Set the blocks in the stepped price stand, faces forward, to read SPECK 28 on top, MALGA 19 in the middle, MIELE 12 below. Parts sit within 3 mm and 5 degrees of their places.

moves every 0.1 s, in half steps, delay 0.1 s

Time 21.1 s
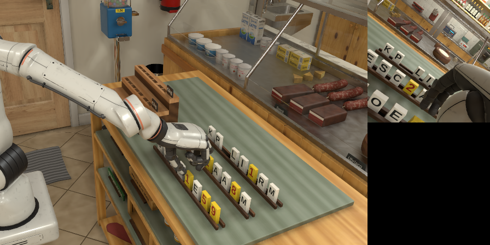C530 R515667482521597511587477544024t521544677i534589678m508590678r486557594l469556585e379586481

hold
hold
R501508498
R501520498501500498500
R500528500
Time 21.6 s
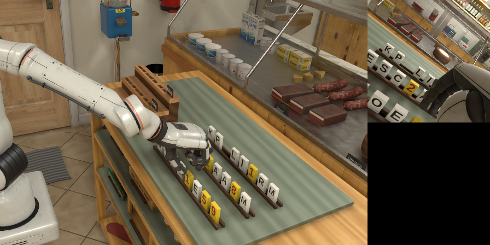C530 R515669482521597511586476544024t521544677i534589678m508590678r486557594l469556585e380586481

R500528500t501503500i500496500m501497500
R500522500t501505500i500494500m501494500
R498516499t500505500i500493500
Rt500505500i500493500m500494500
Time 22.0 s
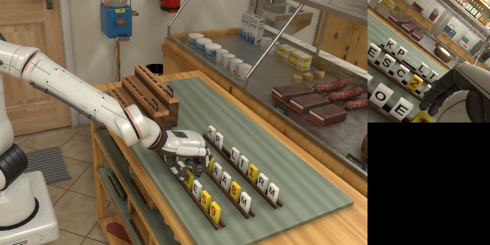C530 R515674482521597511586476544015t521548677i534583679m509585678r486557594l469556585e381586480

R498500499t500504500i500493500m500494500
Rt500505500i500493500m500494500
Rt500502499i499497499m500499499
Rt501509497i498495497m499497498r500500498l501500498
